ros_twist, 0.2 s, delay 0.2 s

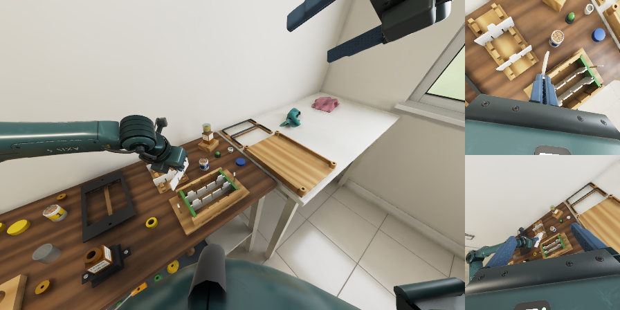R 402 -177 479, 69 50 -52, 32 -86 -40, 110. L 488 129 137, 42 -12 -90, -29 -96 -1, 3. Base. Camera 113 -9 501, 75 -8 -66, -11 -99 0

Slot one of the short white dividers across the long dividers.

right_twist: {linear: {x: 0.000, y: 0.000, z: 0.000}, angular: {x: 0.00, y: 0.00, z: 0.00}}
right_gripper: {position: 0.110}
left_twist: {linear: {x: -0.044, y: -0.048, z: 0.001}, angular: {x: 0.00, y: -0.02, z: 0.68}}
left_gripper: {position: 0.000}
cmd_vel: {linear: {x: 0.000, y: 0.000}, angular: {z: 0.00}}
